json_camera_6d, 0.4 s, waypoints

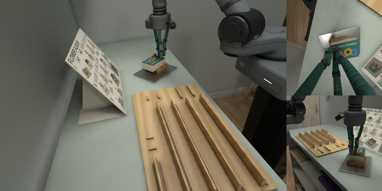R 97 -219 922, 10 81 57, -23 58 -78, 14. Camera 461, -9 -81 -58
{"arm": {"position": [0.097, -0.219, 0.922], "rotation": [0.969, 0.057, -0.241, -0.228, 0.580, -0.782], "gripper": 0.014}}

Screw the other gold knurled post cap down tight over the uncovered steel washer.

{"arm": {"position": [0.096, -0.220, 0.921], "rotation": [0.427, 0.488, -0.761, -0.899, 0.317, -0.301], "gripper": 0.000}}
